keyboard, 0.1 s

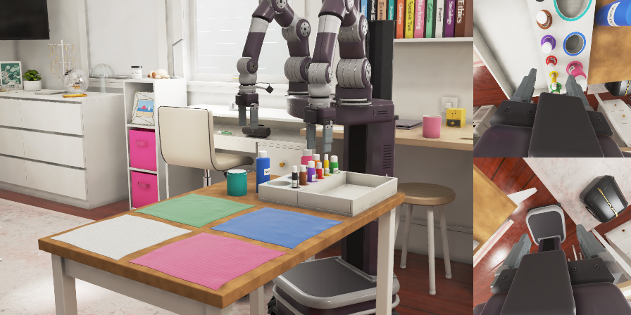R 40 305 2237, 0 100 0, -40 0 92, 94. L 249 315 1780, 0 100 0, -55 0 83, 61. Base. Camera 465, 0 19 98, 100 2 0

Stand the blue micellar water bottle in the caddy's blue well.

L> a15 r6 w2
